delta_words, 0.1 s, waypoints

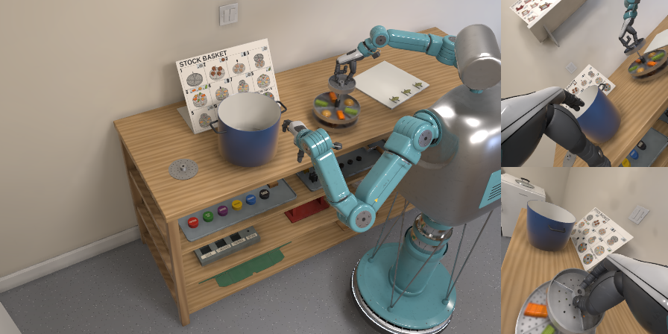R 410 1090 1610, -7 97 -25, -97 0 26, 6, tips 14 32 124, 15 61 125, 7 45 62. L 177 1036 1159, -11 94 32, 31 34 -89, 96, tips 15 12 123, 21 -106 124, 4 -106 125. Base. Camera 2128, 2 70 71, 100 -3 0

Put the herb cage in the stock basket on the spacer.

R down 11 near 1 close 6t503528488i505472488m500500500 L right 0 tipaway 0 B500500500
